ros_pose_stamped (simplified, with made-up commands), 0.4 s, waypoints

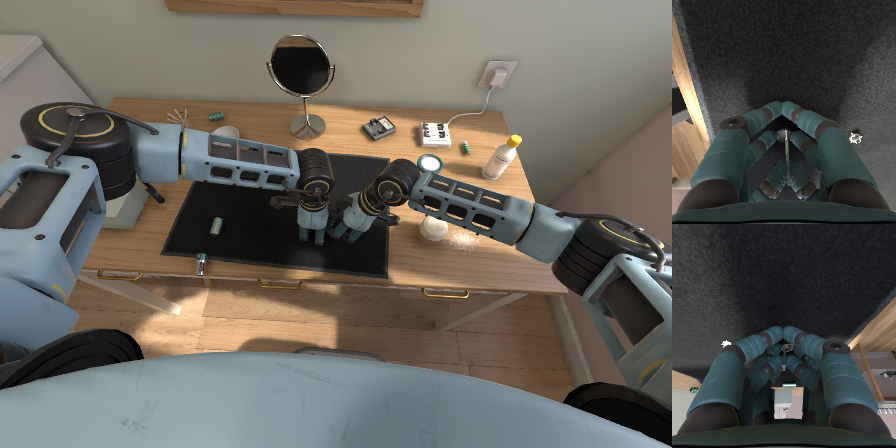R 437 36 37, 0 49 -87, -100 0 0, 0, tips 19 -7 131, 19 6 130, -19 8 131, -19 -8 131. L 432 93 20, 0 7 -100, 100 0 0, 0, tips 19 4 132, 19 -8 133, -19 -16 131, -19 16 131. Base. Head 6 60. Camera 120 7 618, 49 5 -87, 10 -100 0
right_pose: {position: {x: 0.4369, y: 0.0357, z: 0.0367}, orientation: {x: -0.683, y: 0.685, z: 0.180, w: 0.180}}
right_gripper: {position: 0.0000}
right_thumb: {thumb_x: 0.0186, thumb_y: -0.0073, thumb_z: 0.1305}
right_index: {index_x: 0.0186, index_y: 0.0058, index_z: 0.1302}
right_middle: {middle_x: -0.0186, middle_y: 0.0076, middle_z: 0.1307}
right_ring: {ring_x: -0.0186, ring_y: -0.0077, ring_z: 0.1308}
left_pose: {position: {x: 0.4325, y: 0.0931, z: 0.0198}, orientation: {x: -0.706, y: -0.707, z: -0.024, w: 0.026}}
left_gripper: {position: 0.0000}
left_thumb: {thumb_x: 0.0186, thumb_y: 0.0035, thumb_z: 0.1323}
left_index: {index_x: 0.0186, index_y: -0.0079, index_z: 0.1327}
left_middle: {middle_x: -0.0186, middle_y: -0.0160, middle_z: 0.1311}
left_ring: {ring_x: -0.0186, ring_y: 0.0158, ring_z: 0.1311}
base: {forward: 0.0000, left: 0.0000, turn_left: 0.000}
head: {pan: 0.098, tilt: 1.051}

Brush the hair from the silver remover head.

right_pose: {position: {x: 0.4361, y: 0.0299, z: 0.0425}, orientation: {x: -0.683, y: 0.685, z: 0.180, w: 0.179}}
right_thumb: {thumb_x: 0.0186, thumb_y: -0.0053, thumb_z: 0.1298}
right_index: {index_x: 0.0186, index_y: 0.0026, index_z: 0.1288}
right_middle: {middle_x: -0.0186, middle_y: 0.0031, middle_z: 0.1294}
right_ring: {ring_x: -0.0186, ring_y: -0.0031, ring_z: 0.1294}
left_pose: {position: {x: 0.4324, y: 0.0929, z: 0.0195}, orientation: {x: -0.707, y: -0.707, z: -0.024, w: 0.026}}
left_thumb: {thumb_x: 0.0186, thumb_y: -0.0040, thumb_z: 0.1289}
left_index: {index_x: 0.0186, index_y: 0.0026, index_z: 0.1282}
left_middle: {middle_x: -0.0186, middle_y: -0.0097, middle_z: 0.1291}
left_ring: {ring_x: -0.0186, ring_y: 0.0088, ring_z: 0.1288}
